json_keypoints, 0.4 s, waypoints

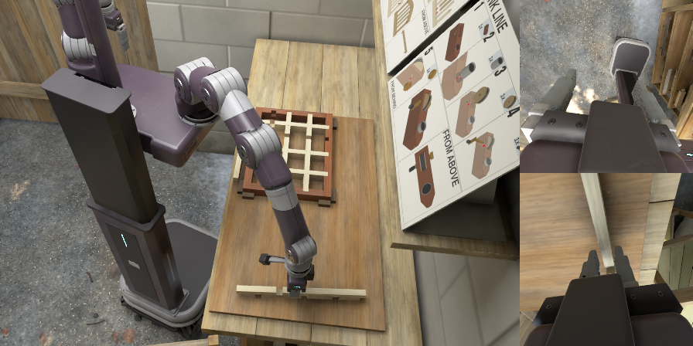R -179 -602 70, 1 0 -100, -91 -41 0, 28. L 280 302 301, 0 1 -100, 0 -100 -1, 94. Base. Camera -745 -743 1302, 57 26 -78, 44 -90 2
{"right": {"points": [-179.7, -602.3, 189.5, -157.1, -592.5, 69.6, -201.0, -612.2, 69.4]}, "left": {"points": [279.3, 301.8, 420.6, 279.8, 245.4, 300.3, 279.8, 359.4, 300.9]}, "base": [0.0, 0.0, 0.000]}

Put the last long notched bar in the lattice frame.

{"right": {"points": [-179.1, -602.8, 165.6, -156.6, -593.2, 45.7, -200.5, -612.8, 45.5]}, "left": {"points": [279.0, 301.9, 420.6, 279.8, 245.3, 300.4, 279.7, 359.3, 300.9]}}
